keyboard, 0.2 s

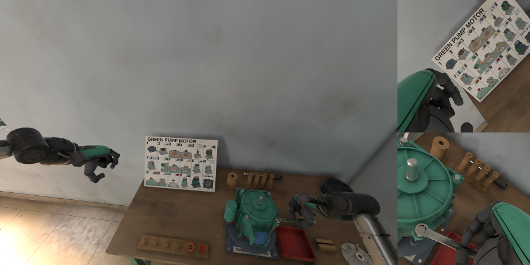R 338 543 257, -13 97 -22, 9 23 97, 0, tips 18 35 106, 19 54 108, 6 45 63, -10 43 56, -22 42 51. L -305 384 334, 0 100 0, -32 0 -95, 15, tips 17 -26 106, 18 -68 108, 6 -44 74, -10 -40 66, -21 -39 59. Base. Camera 755, 0 55 83, 100 0 0

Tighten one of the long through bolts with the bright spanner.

R> s6 e6 x1
